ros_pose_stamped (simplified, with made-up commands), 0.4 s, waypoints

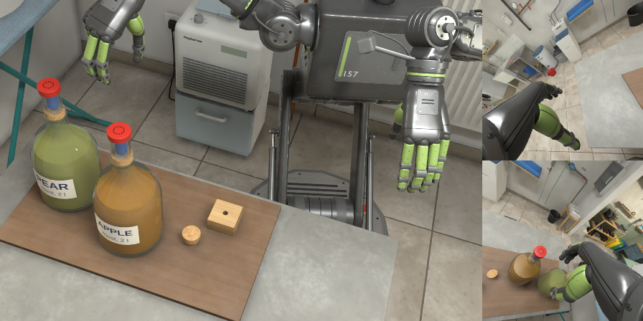R 362 -524 395, 1 0 -100, 76 -65 1, 61, tips 15 9 124, 24 84 125, 6 85 126, -10 40 66, -22 39 59. L 483 -38 327, 0 0 -100, -100 0 0, 96, tips 15 12 123, 21 -106 124, 4 -106 125, -13 -107 122, -28 -104 102. Camera 1135 -353 1033, -66 5 -75, -1 100 7
right_pose: {position: {x: 0.3621, y: -0.5243, z: 0.3947}, orientation: {x: 0.909, y: 0.418, z: 0.006, w: 0.002}}
right_gripper: {position: 0.0609}
right_thumb: {thumb_x: 0.0150, thumb_y: 0.0087, thumb_z: 0.1244}
right_index: {index_x: 0.0241, index_y: 0.0844, index_z: 0.1255}
right_middle: {middle_x: 0.0065, middle_y: 0.0849, middle_z: 0.1256}
right_ring: {ring_x: -0.0100, ring_y: 0.0397, ring_z: 0.0658}
right_little: {little_x: -0.0217, little_y: 0.0390, little_z: 0.0591}
left_pose: {position: {x: 0.4828, y: -0.0380, z: 0.3269}, orientation: {x: 0.707, y: -0.707, z: -0.001, w: 0.000}}
left_gripper: {position: 0.0960}
left_thumb: {thumb_x: 0.0151, thumb_y: 0.0120, thumb_z: 0.1231}
left_index: {index_x: 0.0211, index_y: -0.1057, index_z: 0.1242}
left_middle: {middle_x: 0.0040, middle_y: -0.1062, middle_z: 0.1253}
left_ring: {ring_x: -0.0125, ring_y: -0.1069, ring_z: 0.1215}
left_little: {little_x: -0.0281, little_y: -0.1044, little_z: 0.1022}

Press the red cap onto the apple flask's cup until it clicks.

right_pose: {position: {x: 0.3240, y: -0.5256, z: 0.3968}, orientation: {x: 0.909, y: 0.418, z: 0.002, w: 0.001}}
right_gripper: {position: 0.0610}
right_thumb: {thumb_x: 0.0150, thumb_y: 0.0088, thumb_z: 0.1244}
right_index: {index_x: 0.0241, index_y: 0.0850, index_z: 0.1255}
right_ring: {ring_x: -0.0096, ring_y: 0.0395, ring_z: 0.0655}
right_little: {little_x: -0.0214, little_y: 0.0392, little_z: 0.0588}
left_pose: {position: {x: 0.4830, y: -0.0383, z: 0.3268}, orientation: {x: 0.708, y: -0.707, z: -0.001, w: 0.000}}
